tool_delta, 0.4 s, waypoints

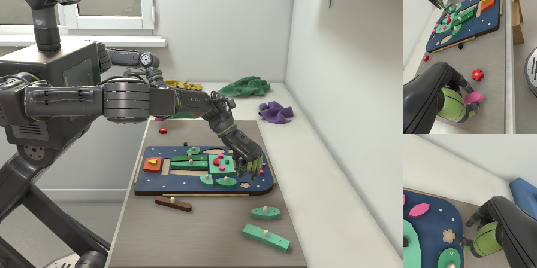R 132 559 921, 1 100 0, 91 -1 -42, 12, tips 15 28 125, 15 66 126, 6 43 72, -10 40 63, -22 40 58. L -157 578 1389, 0 100 0, -54 0 84, 7, tips 15 -31 124, 15 -63 125, 6 -44 69, -10 -40 61, -21 -40 55. Base. Camera 1433, 0 43 90, 100 -1 0

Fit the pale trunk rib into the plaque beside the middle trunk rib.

R413557501501499559499t500499500i500500500m500500502r500500503l501500501 L477418478499500489493t501492498i501508498m500500497r500499497l500499497 B500500500
